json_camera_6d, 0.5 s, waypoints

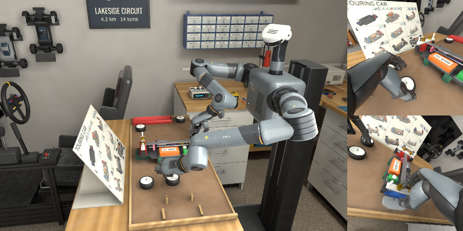R 123 103 1280, 0 91 41, -99 -7 15, 16, tips 17 25 123, 26 71 126, 6 44 75, -13 40 66. L -6 234 1098, 6 51 86, 99 5 -11, 78, tips 17 1 123, 28 -94 125, 6 -94 125, -13 -40 66. Base. Camera 737, 1 -91 -41
{"right": {"position": [0.123, 0.103, 1.280], "rotation": [-0.162, 0.408, -0.898, -0.987, -0.071, 0.146], "gripper": 0.016, "thumb": [0.017, 0.025, 0.123], "index": [0.026, 0.071, 0.126], "middle": [0.006, 0.044, 0.075], "ring": [-0.013, 0.040, 0.066]}, "left": {"position": [-0.006, 0.234, 1.098], "rotation": [0.101, -0.858, 0.505, 0.993, 0.054, -0.107], "gripper": 0.078, "thumb": [0.017, 0.001, 0.123], "index": [0.028, -0.094, 0.125], "middle": [0.006, -0.094, 0.125], "ring": [-0.013, -0.040, 0.066]}, "base": [0.000, 0.000, 0.000]}

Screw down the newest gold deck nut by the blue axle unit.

{"right": {"position": [0.136, 0.104, 1.279], "rotation": [-0.160, 0.410, -0.898, -0.987, -0.070, 0.144], "gripper": 0.014, "thumb": [0.017, 0.025, 0.123], "index": [0.026, 0.064, 0.124], "middle": [0.006, 0.044, 0.074], "ring": [-0.013, 0.040, 0.067]}, "left": {"position": [-0.006, 0.234, 1.097], "rotation": [0.101, -0.854, 0.511, 0.993, 0.055, -0.106], "gripper": 0.078, "thumb": [0.017, 0.001, 0.124], "index": [0.028, -0.093, 0.125], "middle": [0.006, -0.094, 0.125], "ring": [-0.013, -0.040, 0.066]}, "base": [0.000, 0.000, 0.000]}
